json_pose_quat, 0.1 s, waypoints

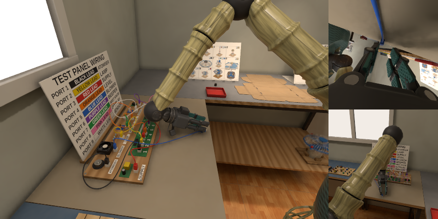R 537 -319 28, -85 -34 -40, 37 -93 0, 30. Camera 600 305 462, 15 -85 -51, -98 -17 0
{"arm": {"position": [0.537, -0.319, 0.028], "rotation": [0.105, 0.820, 0.158, -0.540], "gripper": 0.030}}

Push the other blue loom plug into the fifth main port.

{"arm": {"position": [0.541, -0.326, 0.028], "rotation": [0.106, 0.820, 0.158, -0.540]}}
